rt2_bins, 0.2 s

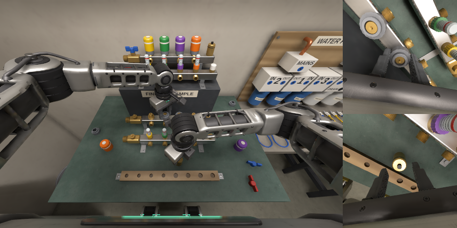R 279 -33 876, 0 0 -100, 71 -71 1, 48. L 463 29 914, 0 0 -100, -65 76 0, 37. Base. Head 0 50. Camera 117 0 1332, 64 0 -77, 0 -100 0

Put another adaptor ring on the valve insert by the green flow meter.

0 128 128 128 128 128 128 144 128 128 128 128 128 127 191 128 128 128 128 128
